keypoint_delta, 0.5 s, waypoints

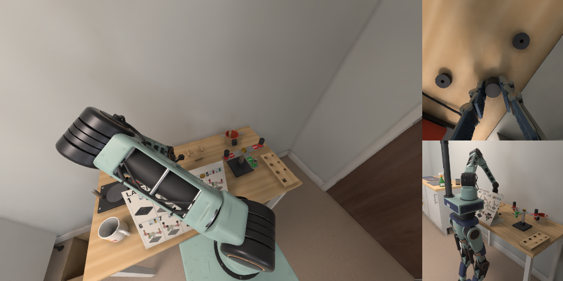R -206 756 394, 0 100 0, 92 0 -39, 28. Base. Camera 784, 0 71 70, 100 0 0

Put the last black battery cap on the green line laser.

R512474509525500489474500510 B500500500
